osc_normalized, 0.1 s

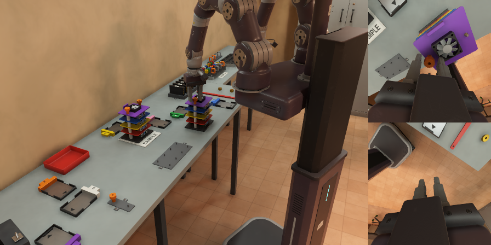R 391 -294 1067, 0 0 -100, 87 -50 0, 21. L 432 113 1017, 1 0 -100, -40 -92 0, 37. Base. Camera -554 1022 1604, 67 -57 -47, -66 -75 -4

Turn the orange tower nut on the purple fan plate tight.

[0.000, 0.000, 0.000, 0.000, 0.000, 0.000, 0.56, -0.003, 0.000, -0.001, -0.010, 0.003, 0.369, 0.22, 0.000, 0.000, 0.000]
